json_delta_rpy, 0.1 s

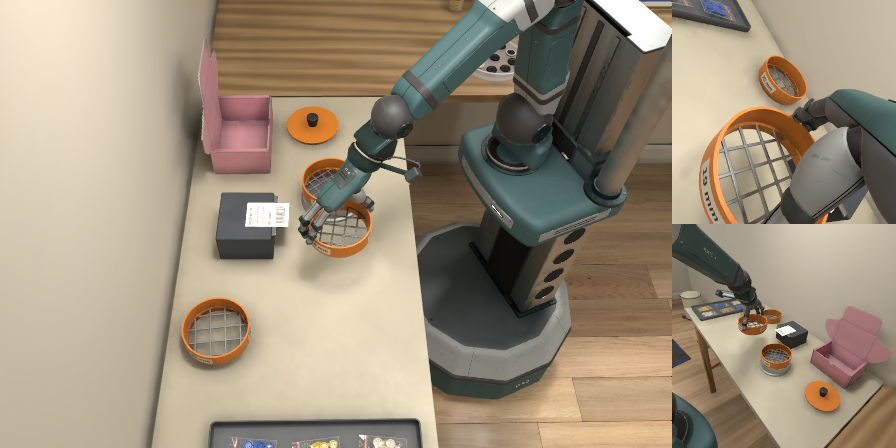R 520 81 930, 1 0 -100, 99 14 1, 96, tips 15 -22 117, 21 113 120, 4 111 122. Base. Camera 824 740 1904, -25 -54 -80, -92 40 1

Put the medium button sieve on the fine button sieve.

{"arm": {"position": {"x": -7.8, "y": -21.5, "z": 0.6}, "rotation": {"roll": -0.2, "pitch": 0.5, "yaw": -2.8}}}
